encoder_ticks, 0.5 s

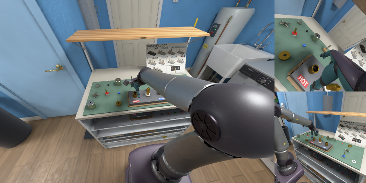R joints 3 1 11 113 8 29 -13, 489 95 104, 0 0 -100, 96 27 0, 96, tips 16 -12 123, 24 104 125, 7 106 125, -10 40 66, -21 39 59. Torso joints 552. Base. Head -7 46. Camera 21 143 579, 69 -9 -72, -13 -99 0
2077,2065,2176,3335,2144,2377,1899,96,16,-12,123,24,104,125,7,106,125,-10,40,66,-21,39,59,552,0,0,2048,1963,2570

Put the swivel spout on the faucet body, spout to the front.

2111,2094,2168,3276,2252,2433,1710,66,15,8,124,23,88,125,7,86,125,-10,40,67,-21,39,59,552,0,0,2048,1963,2570
